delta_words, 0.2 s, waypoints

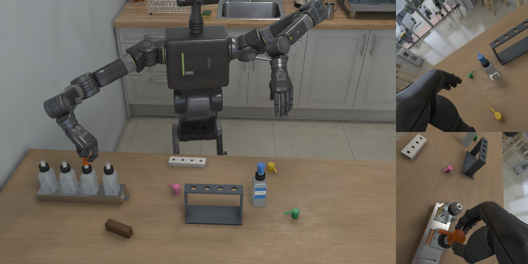R -437 935 1188, -20 98 3, 93 20 -31, 20, tips 15 28 124, 24 63 125, 6 63 125, -10 43 56, -22 42 51. L 280 827 1345, 0 100 0, -7 0 100, 96, tips 15 12 123, 21 -106 124, 4 -106 125, -13 -107 122, -28 -104 102. Base. Camera 2014, -1 57 82, 100 2 0

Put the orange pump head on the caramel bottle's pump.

R left 8 down 3 away 1 tipnear 1 tipright 10 close 14t502521493i499489497m499490496r500499500l501499501 L away 1 B500500499
